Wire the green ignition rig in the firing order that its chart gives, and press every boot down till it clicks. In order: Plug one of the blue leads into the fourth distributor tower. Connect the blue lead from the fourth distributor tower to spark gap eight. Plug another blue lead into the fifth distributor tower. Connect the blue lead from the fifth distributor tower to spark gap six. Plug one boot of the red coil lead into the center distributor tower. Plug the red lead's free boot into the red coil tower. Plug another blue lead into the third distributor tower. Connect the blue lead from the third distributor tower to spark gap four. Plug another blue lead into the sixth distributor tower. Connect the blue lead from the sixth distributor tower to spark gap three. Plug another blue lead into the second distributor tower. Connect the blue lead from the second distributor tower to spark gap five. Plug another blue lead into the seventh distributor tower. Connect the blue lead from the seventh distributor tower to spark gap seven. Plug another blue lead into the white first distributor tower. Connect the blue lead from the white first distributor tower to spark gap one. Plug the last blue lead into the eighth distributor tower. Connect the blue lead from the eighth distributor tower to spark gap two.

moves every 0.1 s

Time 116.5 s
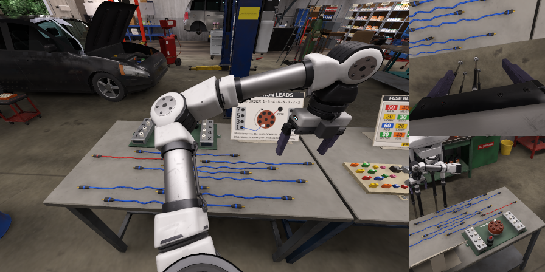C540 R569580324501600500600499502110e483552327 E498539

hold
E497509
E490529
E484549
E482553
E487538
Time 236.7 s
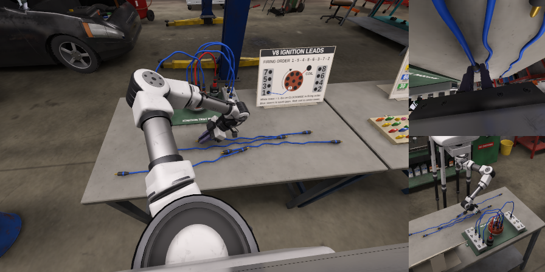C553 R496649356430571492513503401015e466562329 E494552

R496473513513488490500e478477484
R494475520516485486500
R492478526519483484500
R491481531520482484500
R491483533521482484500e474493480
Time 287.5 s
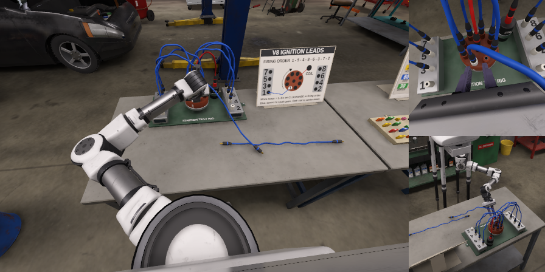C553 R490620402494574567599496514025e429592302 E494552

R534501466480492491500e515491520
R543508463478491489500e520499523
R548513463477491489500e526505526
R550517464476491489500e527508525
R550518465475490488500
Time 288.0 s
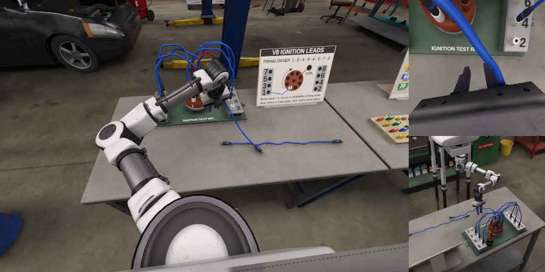C553 R512624383501594533593487533030e439591313 E494552

R549517466474490488500
R548516467474490488500
R547513468474490488520e526520513
R547511468475490488500e521509511
R547509468476490488500e517508508
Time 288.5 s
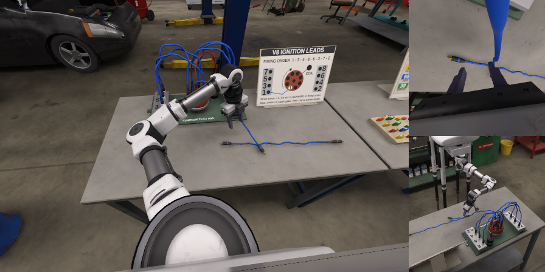C553 R540632363523596485581490558050e454600322 E494552

R545510469478491489500e518518505
R542511471479492489500e519526502
R535513475482493490500
R527515481485494492500
R517513488490496495500
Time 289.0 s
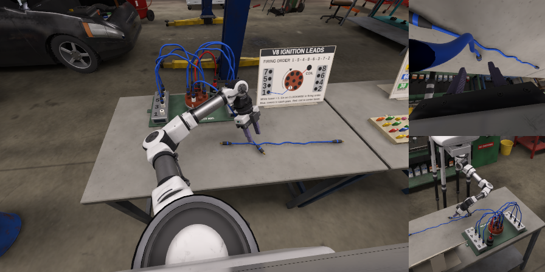C553 R559639350542581459571499571050e462612323 E494552

R509510493494498497500
R504506497
hold
hold
R503501499503501503479
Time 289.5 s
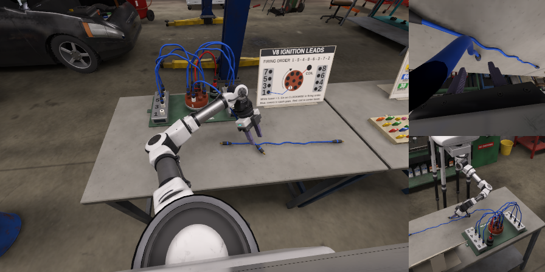C553 R561641349543580458570500571050e464615322 E494552

R507503496506502506500
R511505492509504508500
R514508490510504509500
R514514490507503507500
R511520490504502504500
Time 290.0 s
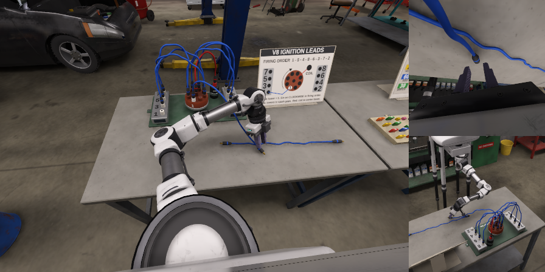C553 R567646345530590467574500567029e469611326 E494552

R507522494e503506499
R503520498
R500515500
R499510500
hold
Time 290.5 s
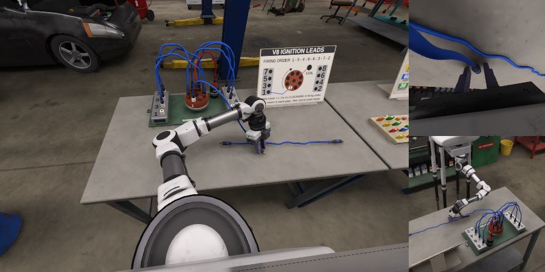C553 R568654343529590468574500567029e469614324 E494552

R500502500
R500500500500500500471
R500500500
hold
hold
hold
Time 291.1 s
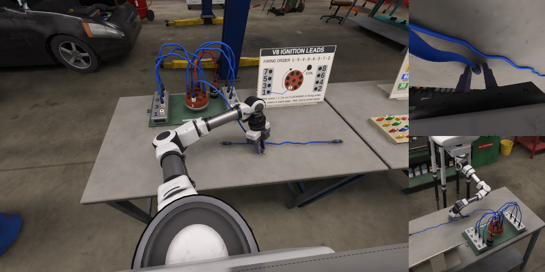C553 R568654343529590468574500567019e469614324 E494552

hold
hold
hold
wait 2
R500495500
R499490500
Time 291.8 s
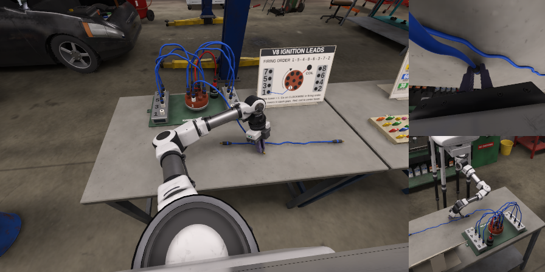C553 R568653343529590468574500567015e469614324 E494552

R495482502503503500500
R488476504506505500500
R476476508509508500500
R464478512511511500500e474482495
R453482517513513500500e466483489
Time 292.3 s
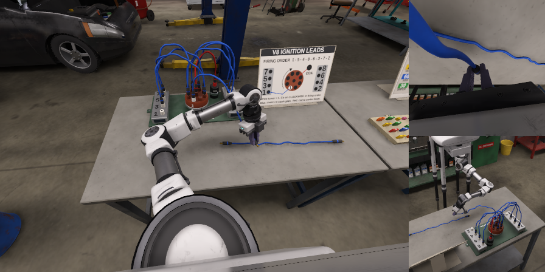C553 R556641348526594478583490555015e462608324 E494552

R445487520515514500500e461485483
R440490523516516500500
R438491524517517500500
R438492525518518501500
R438492526520518501500e462495466
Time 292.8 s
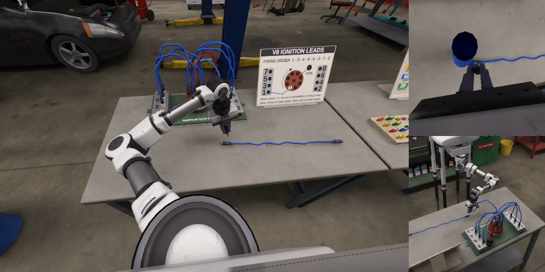C553 R527637359523597498594478526015e441603311 E494552

R438492527520519500500e463496462
R439491526520519500500e467500460
R439490526521519500500e471505458
R439490525521520500500e476507459
R439489525521520500500e481509461
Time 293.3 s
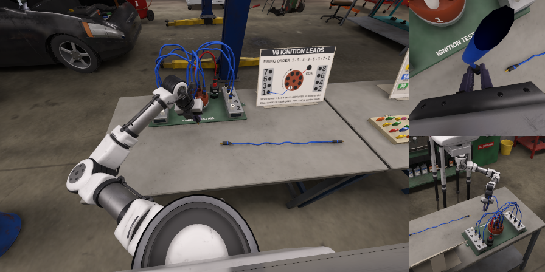C553 R490631375529592528595477477015e424604290 E494552

R440487523520519500500e485509464
R440486522519517500500e490509471
R441486521518516501500e493508477
R444487519516515501500e496506484
R448489517514513500500e498504491
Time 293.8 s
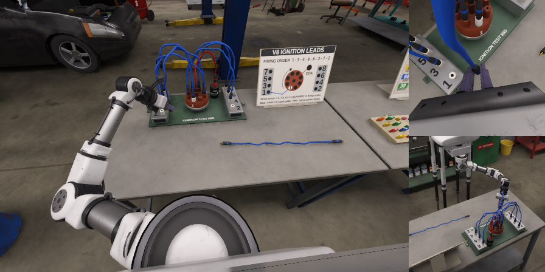C553 R459624386541580545582489444015e418608276 E494552

R456492517513511500500e500503497
R465497517511510501500
R478504517509508501500
R490510516506506500500
R499510512504503500500
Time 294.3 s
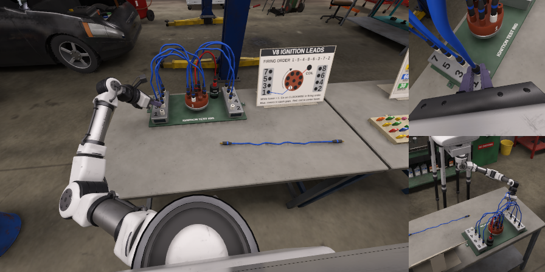C553 R446625394548572550573499431015e420610278 E494552

R503507507
R503504503
hold
hold
hold
R501504500
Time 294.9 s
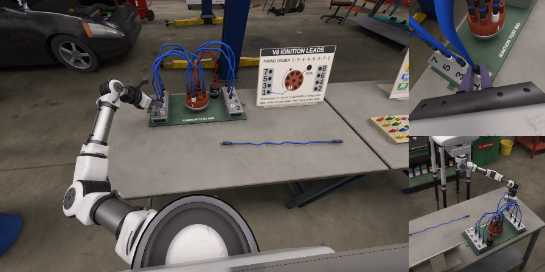C553 R447627396548571551572500431015e421612279 E494552

R501509499501501500500
R501510499
R500509500
R500509500
R500510500
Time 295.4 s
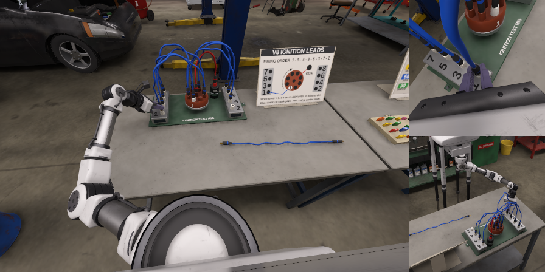C553 R447631395549571551572501430015e422615278 E494552

R500512501
R500514501
R500513501e501502498
R500515501
R500515501
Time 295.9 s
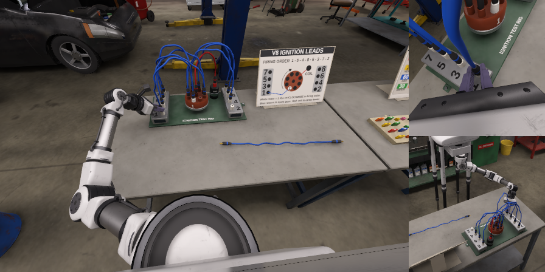C553 R447635396549570552572501430015e422617278 E494552

hold
R500508501
R500505501
R500502501
R500499501
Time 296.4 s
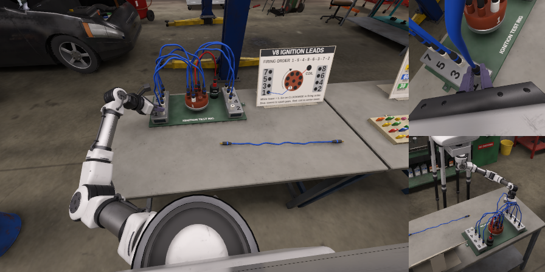C553 R447634395549571551572501430015e422616278 E494552

hold
hold
R500499501500499500510
hold
hold
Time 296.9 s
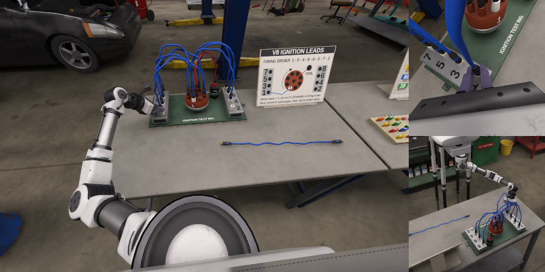C553 R447634395549571550572500431015e422616278 E494552

hold
hold
hold
R499498498
R496495496
